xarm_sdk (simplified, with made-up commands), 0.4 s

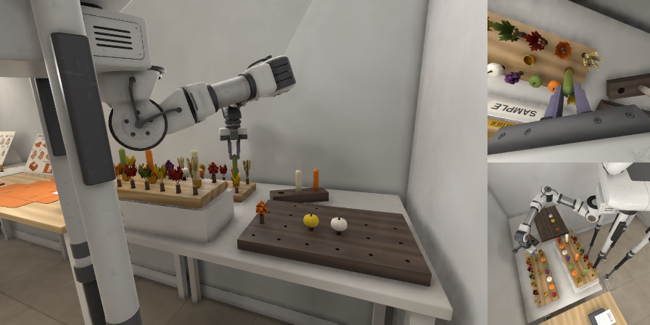R 701 244 171, -1 0 -100, 81 -59 -1, 21. Base. Camera 49 -531 382, 65 72 -23, 73 -68 -5
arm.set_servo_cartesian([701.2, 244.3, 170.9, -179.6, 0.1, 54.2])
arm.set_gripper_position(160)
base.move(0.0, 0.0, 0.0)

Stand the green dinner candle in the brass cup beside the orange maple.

arm.set_servo_cartesian([701.2, 244.3, 159.7, -179.7, 0.1, 54.1])
arm.set_gripper_position(120)
